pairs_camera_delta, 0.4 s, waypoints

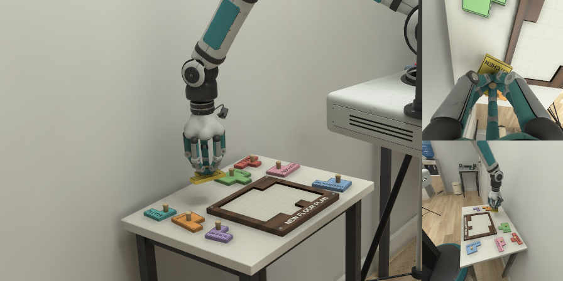R -11 70 1772, 6 94 34, 8 33 -94, 8, tips 0 -12 146, 11 -4 146, 7 9 146, -7 10 146, -11 -4 146. Base. Camera 752, -6 -94 -33

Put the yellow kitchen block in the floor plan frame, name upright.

position x=+61 y=+11 z=-53 rotation rx=+1.7 ry=+34.2 rz=+12.1 grip=-8 thumb thumb_x=+0 thumb_y=+5 thumb_z=-3 index index_x=-8 index_y=+3 index_z=-5 middle middle_x=-5 middle_y=-7 middle_z=-5 ring ring_x=+5 ring_y=-7 ring_z=-5 little little_x=+8 little_y=+2 little_z=-5
